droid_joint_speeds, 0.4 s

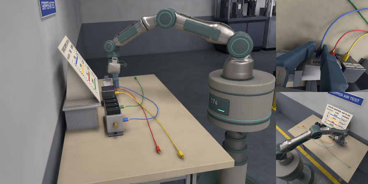R joints 47 64 57 11 66 -34, 541 -479 53, 5 21 -98, 29 93 21, 20. Torso joints 207. Base. Camera 1142 928 554, -44 -83 -33, -87 48 -4

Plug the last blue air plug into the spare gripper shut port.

[0.01, -0.08, 0.07, 0.00, 0.02, 0.00, 0.77, 0.000, 0.000, 0.000, 0.000]
